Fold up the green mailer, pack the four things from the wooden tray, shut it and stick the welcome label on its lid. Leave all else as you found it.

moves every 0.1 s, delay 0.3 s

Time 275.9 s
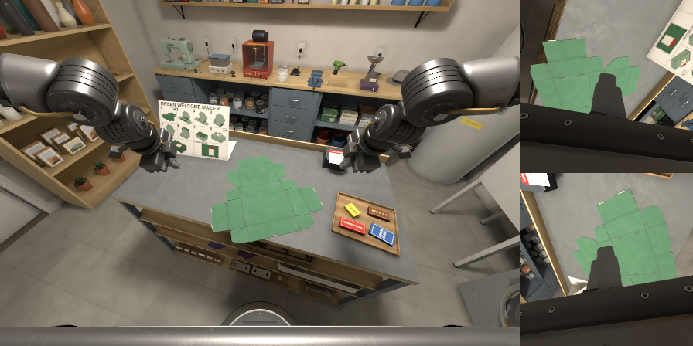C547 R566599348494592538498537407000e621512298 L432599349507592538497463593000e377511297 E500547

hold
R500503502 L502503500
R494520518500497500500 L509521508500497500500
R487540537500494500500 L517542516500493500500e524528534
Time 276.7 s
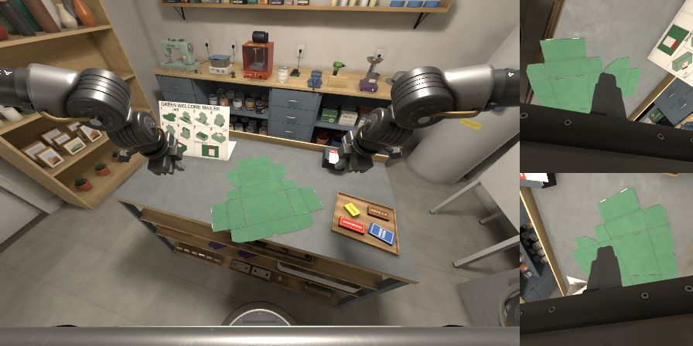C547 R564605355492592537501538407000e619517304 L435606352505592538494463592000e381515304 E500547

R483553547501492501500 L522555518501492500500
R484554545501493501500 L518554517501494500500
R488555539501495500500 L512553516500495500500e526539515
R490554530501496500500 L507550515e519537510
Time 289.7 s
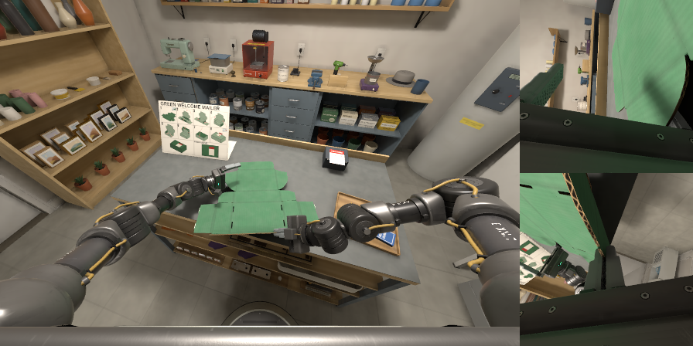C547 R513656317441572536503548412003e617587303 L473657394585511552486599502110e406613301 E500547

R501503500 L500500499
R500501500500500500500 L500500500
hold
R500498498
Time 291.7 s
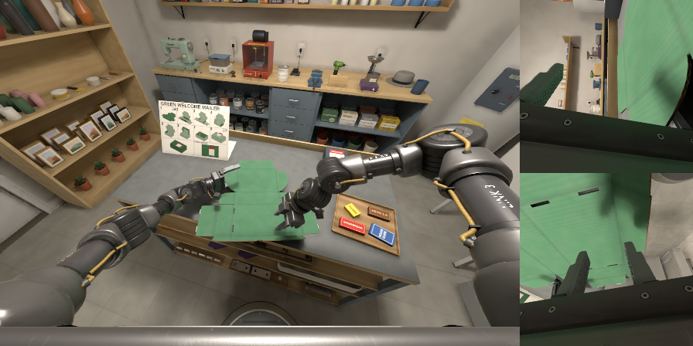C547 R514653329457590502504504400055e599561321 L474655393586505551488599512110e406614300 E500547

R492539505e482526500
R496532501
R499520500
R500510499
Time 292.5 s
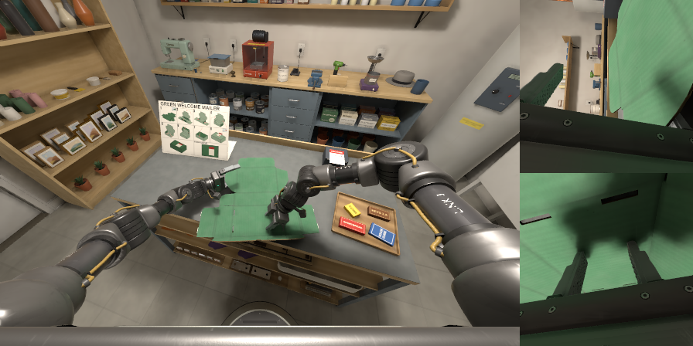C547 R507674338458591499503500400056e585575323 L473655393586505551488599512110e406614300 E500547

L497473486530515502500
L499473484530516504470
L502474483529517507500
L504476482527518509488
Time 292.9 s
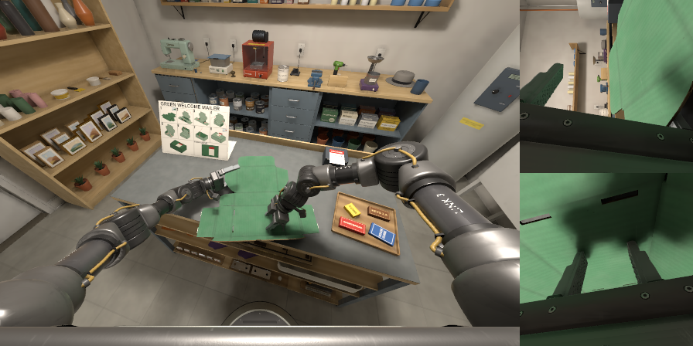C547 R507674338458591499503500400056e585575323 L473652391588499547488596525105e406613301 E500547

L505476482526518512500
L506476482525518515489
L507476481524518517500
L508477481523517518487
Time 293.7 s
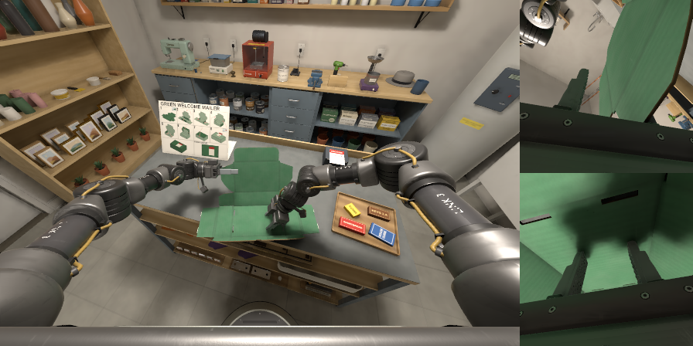C547 R507674338458591499503500400056e585575323 L476634377600509502493554584041e398592312 E500547

L505492466525506521500
L501498466525505519485
L499501476517503512500
L500502490507502506500
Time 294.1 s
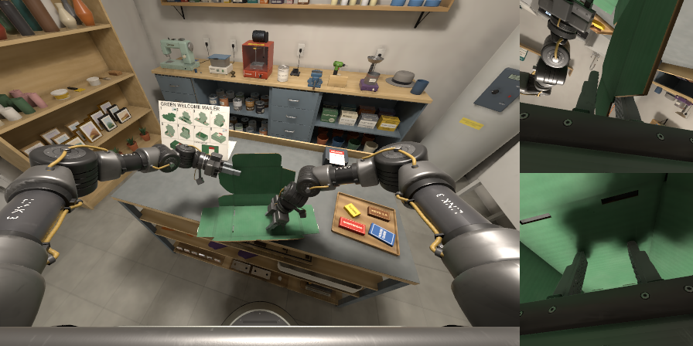C547 R507674338458591499503500400055e585575323 L479627368593537495495524597015e389568316 E500547

R500505500 L500502500
L500502502499501501500
hold
hold
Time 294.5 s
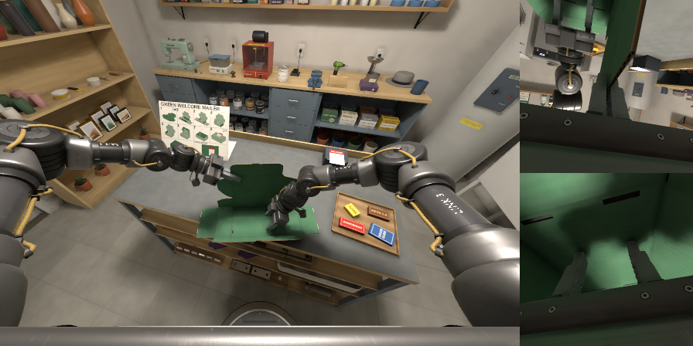C547 R507674338458591499504500400055e585575324 L480626359585552504496499600003e384555315 E500547

hold
R508489503508504501479
R517474507515508503467 L501501502
R533472516516509507500 L500501507
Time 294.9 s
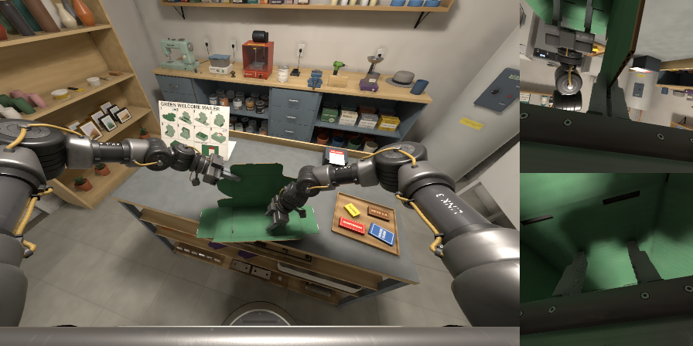C547 R507674338458591498504500400055e585575324 L479626359585552503497499600003e384555315 E500547

R546482523512507511472e564497475 L500501513
R557494528508506514500e566505467 L500501518
R560498532507505516491e561508463 L500501522
R556499535506504515500e547508467 L500500522501499501500
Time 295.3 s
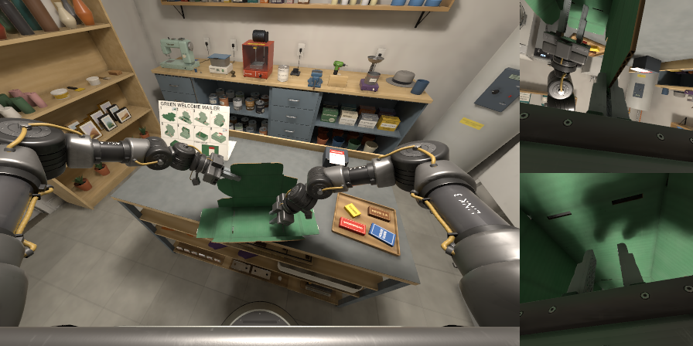C547 R512667340455588514496514401023e596572320 L480626360585552502497500600003e385555315 E500547

R550500541505503513500 L499500520
R536499549503502509500 L499500512
R523500558 L498501506
R503500558
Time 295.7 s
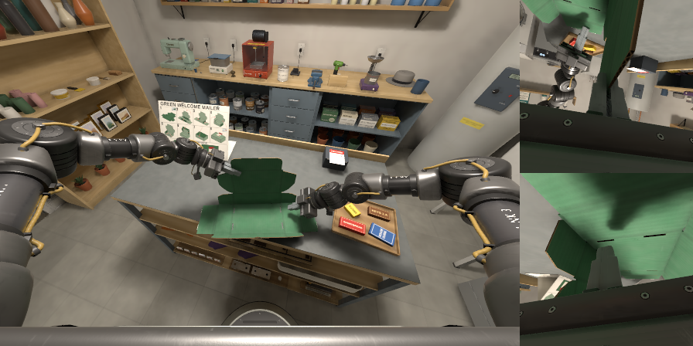C547 R533665352441577526486522403000e618574308 L479626367585553501498501600003e389556317 E500547

R487500549
R473500525e469503518
R468500502e480501512 L500500500
R477500480501501499500
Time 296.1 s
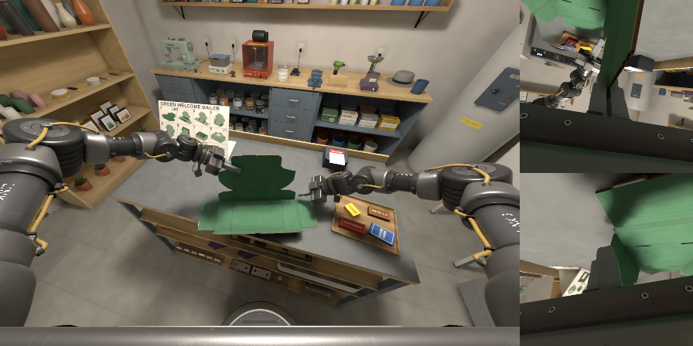C547 R544665372435571528483523404000e616577309 L479626370585553502497501600003e390556318 E500547

R489499468502502499500
R495499463503502499500
R490501463503502499500
R480502468502502499500
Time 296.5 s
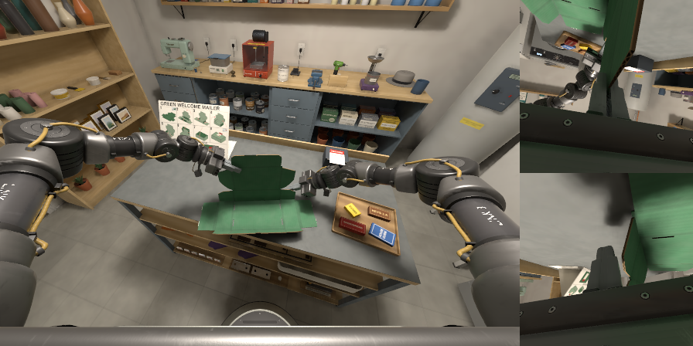C547 R534665376436571529483523404000e608578313 L479626370585553502497501600003e391556318 E500547

R472501475503502498500
R465500486504503498500e485507507
R462500496506505498500e477508511
R464500508508507498500
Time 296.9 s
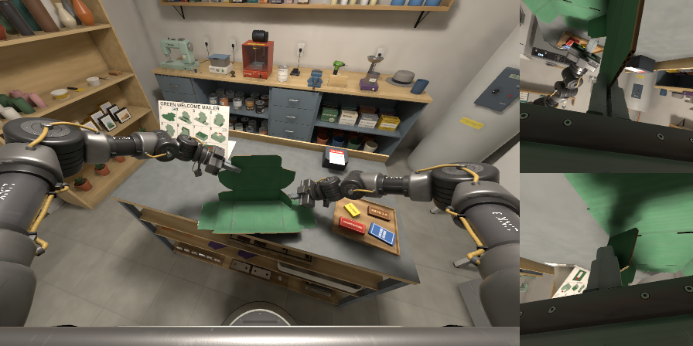C547 R530665363438571533480527406000e614578310 L479626370585553501498501600003e390556318 E500547

R468500517509507497500
R480500515506505498500
R491499508
hold
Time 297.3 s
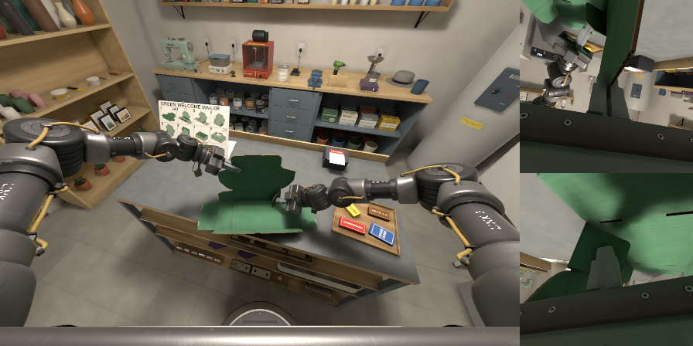C547 R517665360442570542475534409000e607582313 L479626370585553502497501600003e391556318 E500547

hold
hold
hold
hold
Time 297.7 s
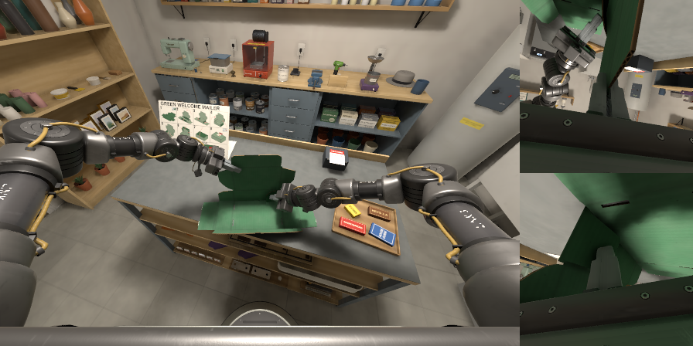C547 R512665364445568548472539412000e602584314 L479626370585553502497501600003e391556318 E500547

R500482497 L500501500
R502465491501500500500 L500501501
R508459480e522474497
R516470468502501500500e528482490
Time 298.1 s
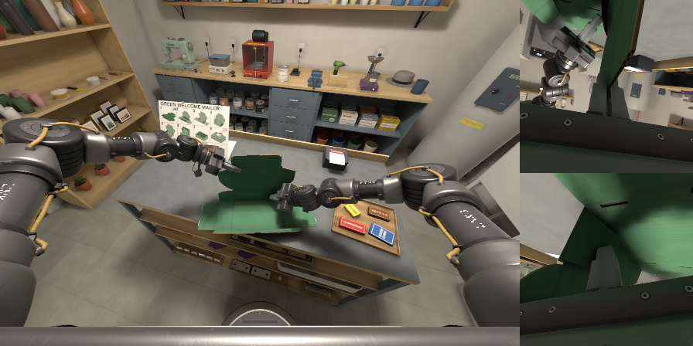C547 R512665364445568548472539412000e602584314 L479626370585553503497500600003e390556318 E500547

R524483456502502500500e535493481
R530492447503502500500e541506471
R534497442503502500500e544513463
R535498441503503501500e544517457
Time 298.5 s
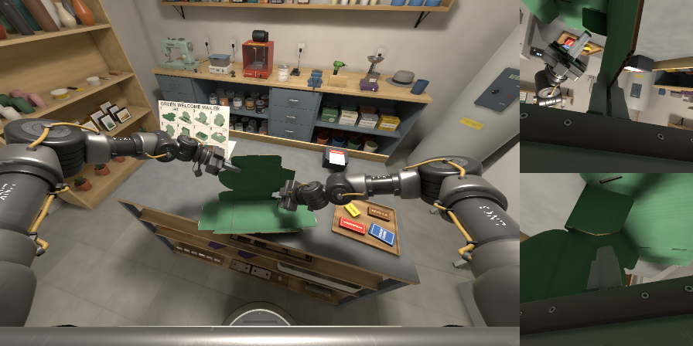C547 R515653357445568549472541413000e610576313 L479626371585553502497500600003e391557318 E500547

R533500441503503501500
R530505441503502500500
R521516446502501500500
R512529455
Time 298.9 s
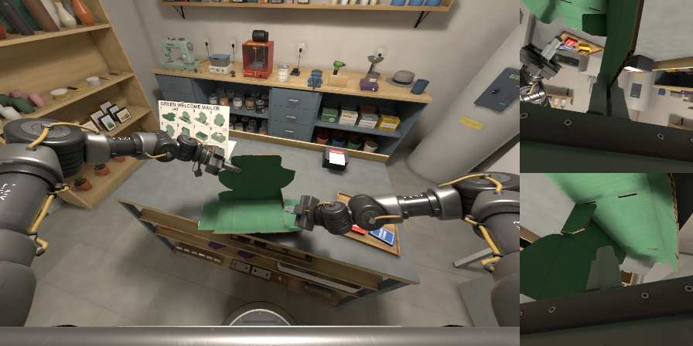C547 R527650337447566554469544416000e625579301 L479626371585553502497500600003e390557318 E500547

R504540475e497536474
R501544496e490526491
R499533516e488510508
R498519527499499500500
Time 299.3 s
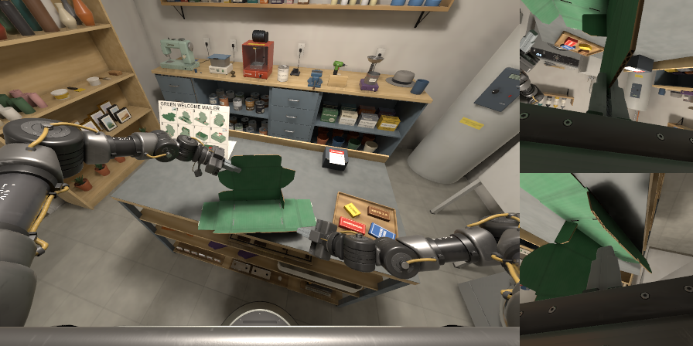C547 R535655317448564556467546417000e635592282 L479626371585553503497500600003e390557318 E500547

R498501532496496500500
R497490532491493501500
R493484530488491501500
R487483528485489501500
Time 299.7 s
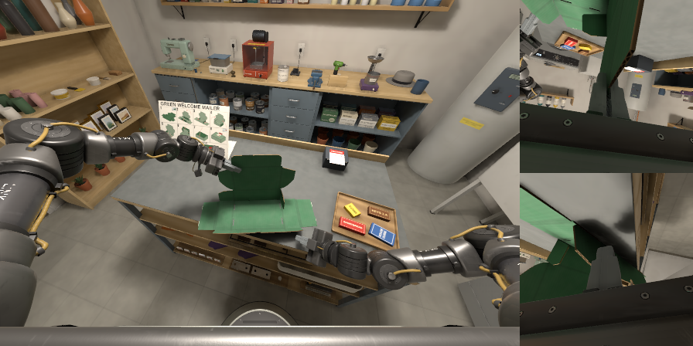C547 R535668319448564556467546417000e632597282 L479626371585553503497501600003e391557318 E500547

R478485521484487500500
R472487515483487499500e469468542
R466492504483487497500e461475542
R464498495483487495500e456482539
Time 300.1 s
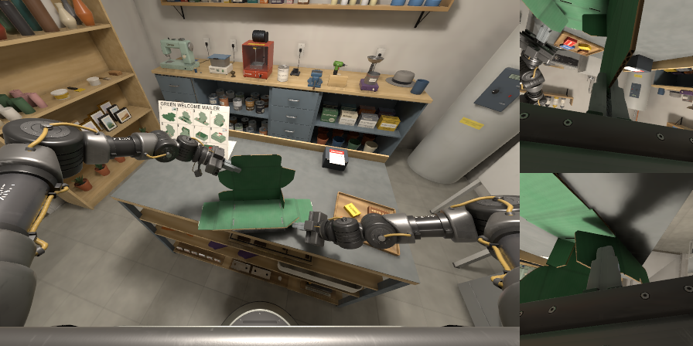C547 R532664331441570541476534409000e629584294 L479626371585553503496500600003e390557318 E500547

R465506485484488493500e454490534
R469510480486489492500e455495528
R480510483491493494500e468498518
Re485499508
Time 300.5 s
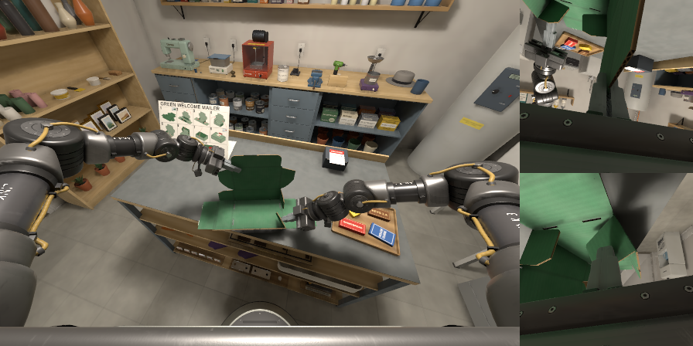C547 R521661333439578515493514401000e616574309 L479626371585553502497500600003e391556318 E500547

R499501498499499499500
hold
hold
hold
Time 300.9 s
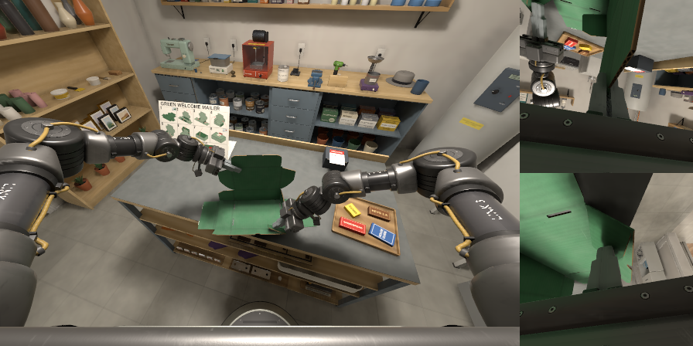C547 R513664328444583499503501400000e605573317 L479626371585553502497500600003e391556318 E500547

hold
hold
hold
hold
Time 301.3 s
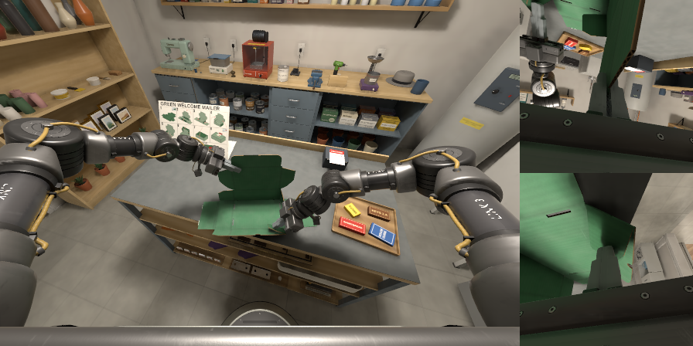C547 R513663328444583499503501400000e604573317 L479626371585553502497500600003e391556318 E500547

R500483499
R502468499500501501500
R510461501 L499501501501500500500
R523471503501502502510 L498501502501500499500
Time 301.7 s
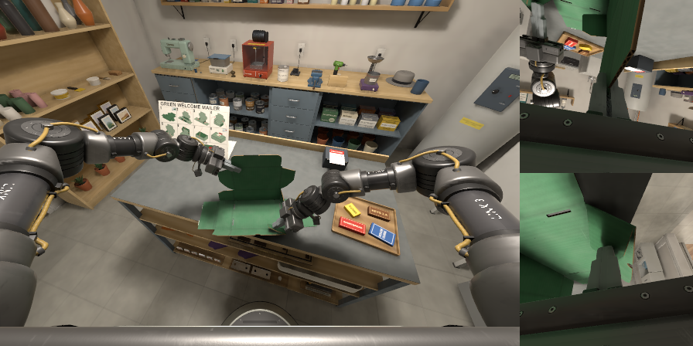C547 R513663328444583499503501400000e604573317 L479626371585553502497500600003e391556318 E500547

R539483509502502503508 L496500502501500498500
R551494513503502504511e544492472 L494500502501500497500
R558500515503502504500 L494499501501500497500
R559501516503503505505 L493499501501500497500
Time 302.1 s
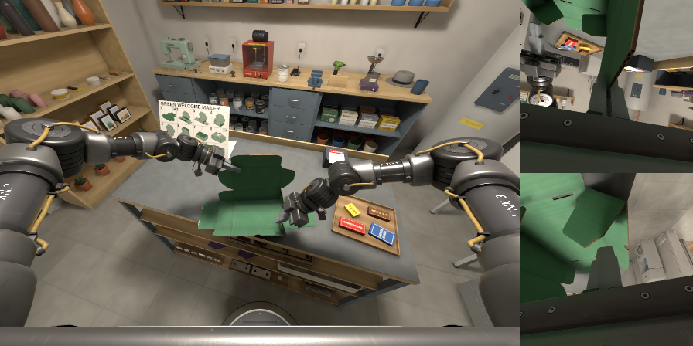C547 R517652328443582500502501400000e610565315 L479626371585553502497500600003e391557318 E500547

R560502516503503505500 L493498500501500496500
R559502515503503505505 L492498500501500496500
R557504514503503504500e528497469 L493499500501500496500
R552507514503502504500 L492499500501500496500
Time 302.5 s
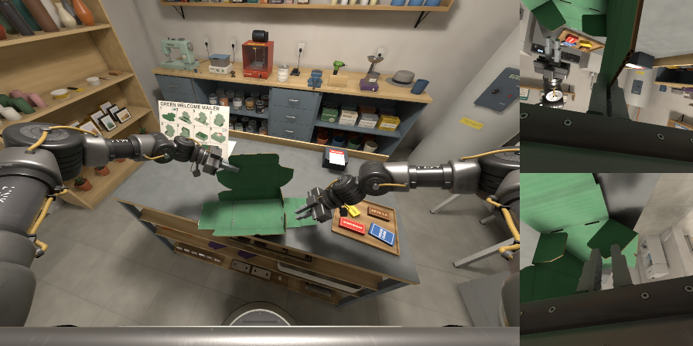C547 R537650333439579505499505400014e627563304 L477626371587549502497500600003e389558317 E500547

R540516512503502503500 L492499500501500496500
R527526508 L492500500501500496500
R513537504 L494501501500500497500
R502541502
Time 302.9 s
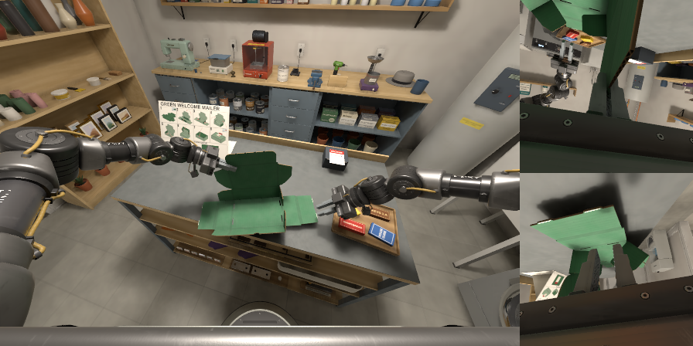C547 R559651339435575510495509401019e638563292 L474625371589545502497500600003e386560316 E500547

R486530500501502500500
R474514499503503500500
R466502498504504500500e493507506
R464499497505504500505e493507506 L499502499
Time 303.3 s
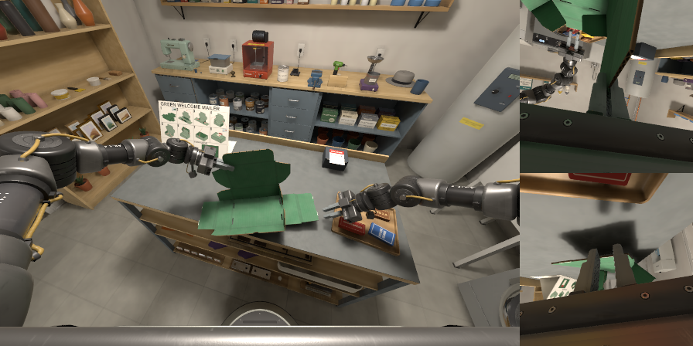C547 R566663341433574512494510401019e637570291 L473624371591542502497500600003e385562315 E500547

R469494496505505500500e496504503 L501503500501500501500
R474491494506505499511 L505503501501500501500
R478489492507506498500 L508502501501500502500
R479490490507506498511 L510501500501499502500
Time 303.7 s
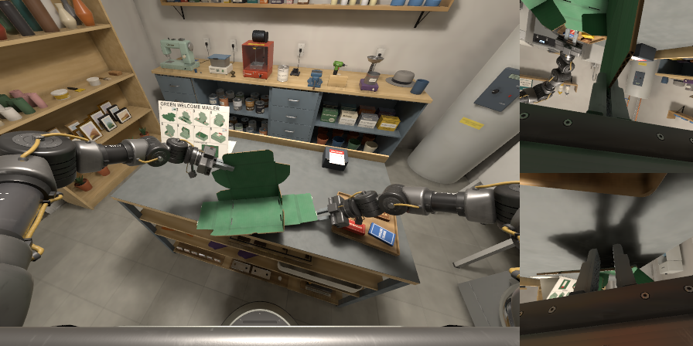C547 R555667340434573518489515402021e634574293 L472624371590543502498500600003e385561315 E500547

R478490488506505498500 L509501500501499502500
R478491487506505498513 L508501500501499502500
R478494486506504498500 L507502502501498502500
R478496486507504497513 L509503501500498503500
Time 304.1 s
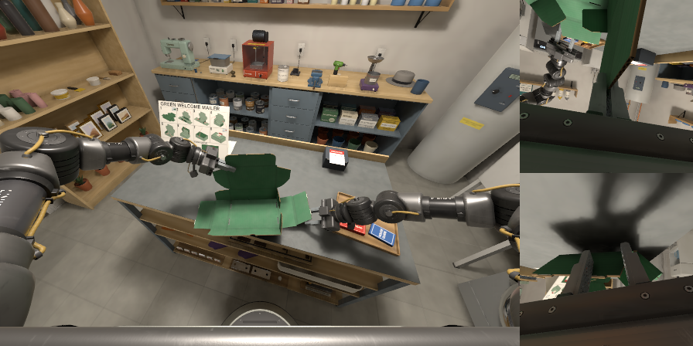C547 R546664337437572529482523404044e634576292 L474626371588547501498500600003e387560316 E500547

R477498485506504497500 L510505501500497503500
R478498487507505497512e489516506 L508505501500498504500
R477498488507505496500 L504505501e506491503
R476501488508505495513 Le506493504
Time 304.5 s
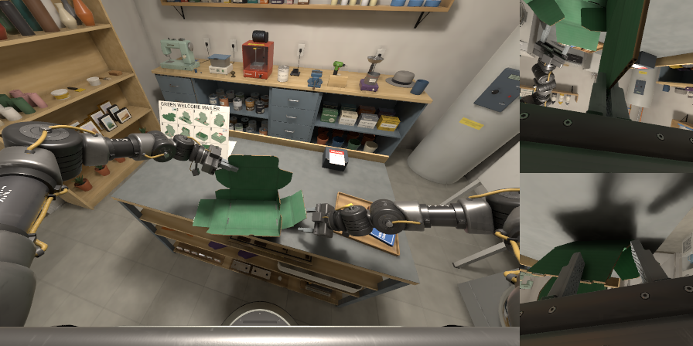C547 R539661333442571539477532408070e633579293 L477626371587550501499500600003e390558318 E500547

R474502489508505495500
R475503491507504496496
R482500503505503496500 L501502497
R492498518502501497493 L501502494
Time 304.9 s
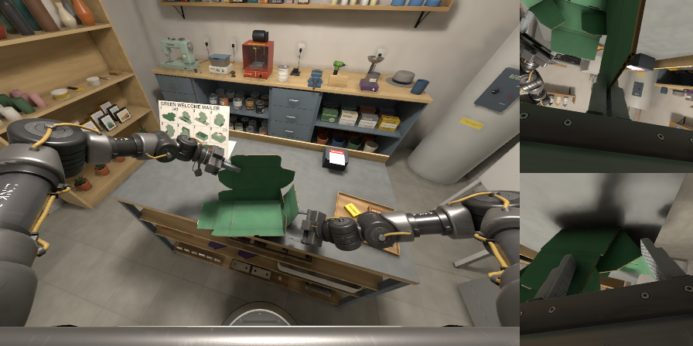C547 R530660328449570550473541413095e628586295 L479626371586551501498500600003e391557318 E500547

R497497527501500498500 L501502491
R498496529500500499497 L501502491
R497495529500500498500 L501502490
R497493529e488481518 L501502490
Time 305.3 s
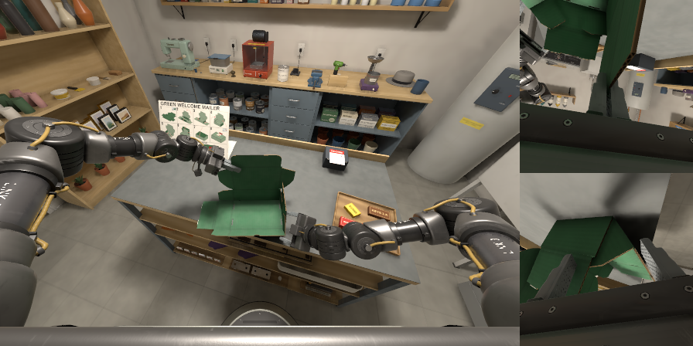C547 R523660328455569556471549417088e620593298 L479626370586552502498500600003e391556318 E500547

R497495520 L501502492
hold
hold
hold
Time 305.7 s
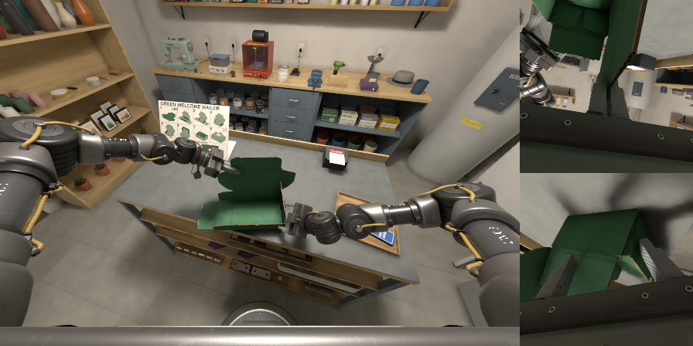C547 R522658339456570556473549417086e617587304 L479626367585552503497498600003e388555317 E500547

R490498502500500499500
R482497502500500498500
R475498503498498497500
R475503503494496494500
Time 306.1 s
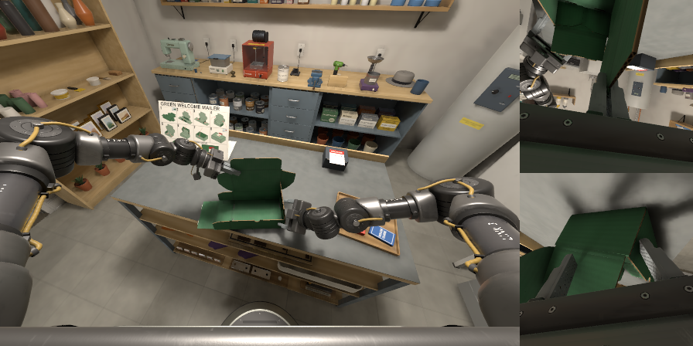C547 R522658341457570556473549417086e616586306 L479626367585552504497498600003e388555317 E500547

R478509504489494490500
R484515505486493485500
R495521505483494479500e440476530
R505523504483494476507e440477525
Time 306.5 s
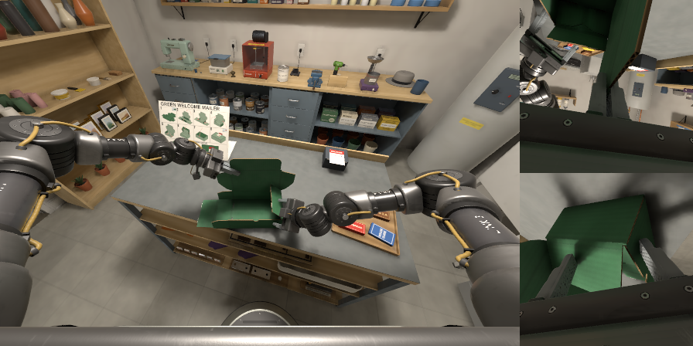C547 R516658341459574553477548415086e607584312 L478626367585553503498498600003e388555317 E500547

R514521499487492475500
R519517494492488477514
R522510491498482481500
R522506491502478484500
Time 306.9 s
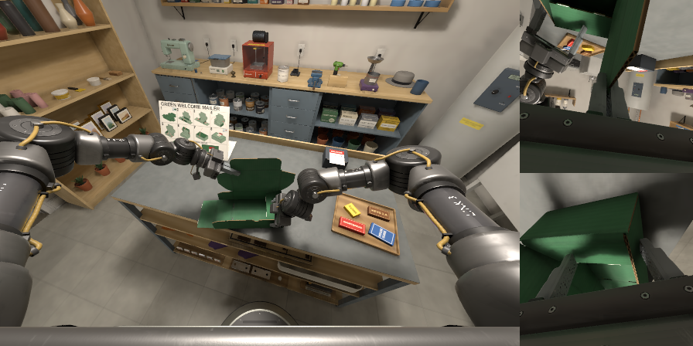C547 R513663342475591534494534406086e588575323 L479626367585553504497498600003e388555317 E500547

R520503496506474487500
R517503502509472489496
R515502507509471489500e503491501
R513501510508470489491
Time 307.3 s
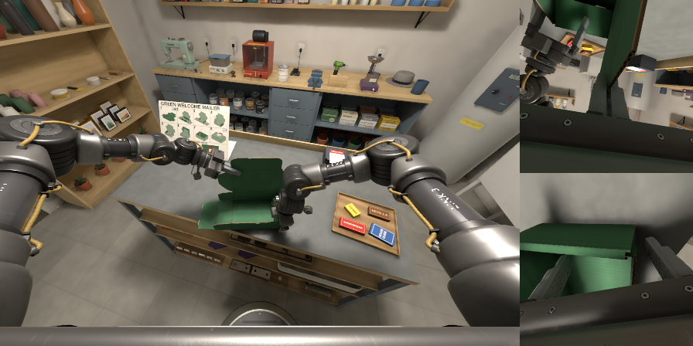C547 R519667339493596527522528407100e578571325 L479626366585553503497499600003e388555317 E500547

R512498513508470487500
R510498514507470487486
R507497515507470486500
R505497515506471485482
